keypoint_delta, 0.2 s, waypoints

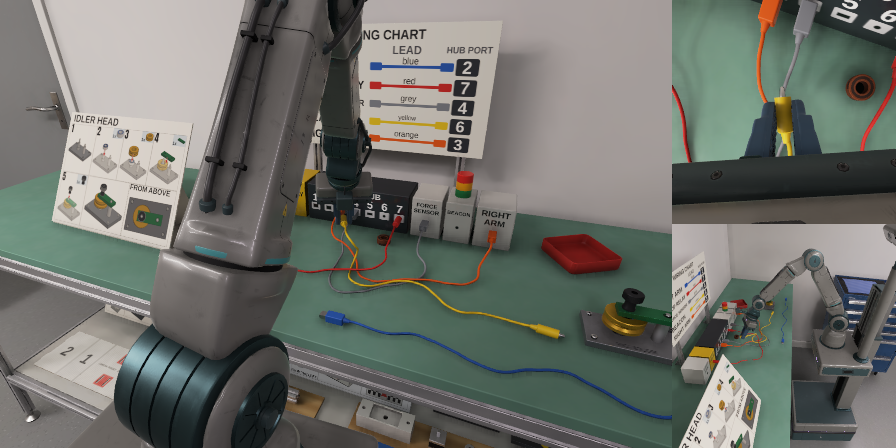R 8 389 780, -1 91 41, 100 0 2, 14. Base. Camera 468, -1 46 89, 100 2 0

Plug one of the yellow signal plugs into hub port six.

R526500514531501501503501494 B500500500
